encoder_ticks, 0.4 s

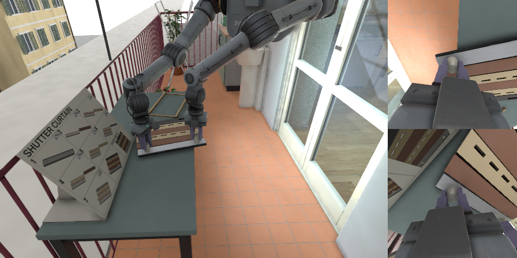R joints 46 8 -18 36 -60 -70 147, 608 -207 48, 0 0 -100, -99 -16 0, 25. L joints 83 -13 -131 70 -51 5 -154, 425 -66 47, 0 0 -100, 48 -87 0, 25. Torso joints 550. Base. Camera 1091 464 639, -65 -53 -54, -62 79 -3
2574,2135,1847,2455,1360,1256,3719,25,2987,1905,559,2847,1473,2109,301,25,550,0,0,2048

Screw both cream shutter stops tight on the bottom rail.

2574,2135,1847,2455,1361,1256,3718,35,2987,1905,558,2847,1473,2109,299,35,550,0,0,2048
